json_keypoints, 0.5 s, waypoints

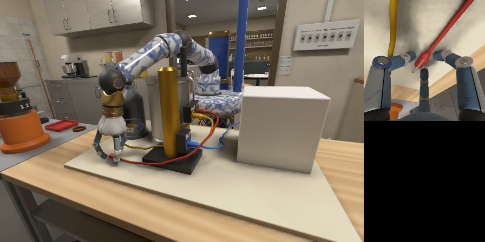R 700 -139 812, 9 -13 -99, 99 5 9, 37, tips 0 -27 146, 23 14 147, -23 13 147. Base. Camera 1049 306 1114, -84 -42 -34, -43 90 -4
{"arm": {"points": [688.6, -123.1, 930.3, 671.5, -140.4, 809.4, 728.5, -137.6, 814.5], "thumb": [0.0, -26.6, 146.1], "index": [23.3, 13.7, 146.5], "middle": [-22.8, 13.1, 146.6]}, "base": [0.0, 0.0, 0.000]}

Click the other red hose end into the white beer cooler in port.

{"arm": {"points": [688.7, -123.3, 926.2, 687.2, -140.0, 806.6, 713.9, -138.7, 809.1], "thumb": [0.0, -16.1, 145.3], "index": [11.1, 6.7, 144.9], "middle": [-10.2, 5.8, 144.9]}}
